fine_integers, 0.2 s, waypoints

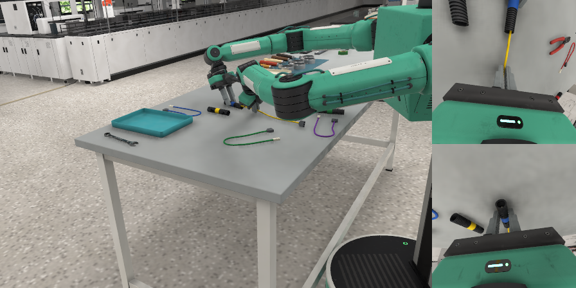R 645 -348 17, -32 34 -88, -73 -69 0, 20. L 547 -233 24, -11 -59 -80, -64 -57 51, 4. Base. Camera 594 1148 466, 8 -92 -39, -100 -6 -6
64536,-34831,1742,-26382,11372,6621,2042,54718,-23279,2358,23331,-8989,1585,440,0,0,0

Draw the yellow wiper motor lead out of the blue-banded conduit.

64691,-35219,1525,-26481,11441,6454,0,54177,-22941,2317,24314,-9824,2222,0,-4,-7,-6
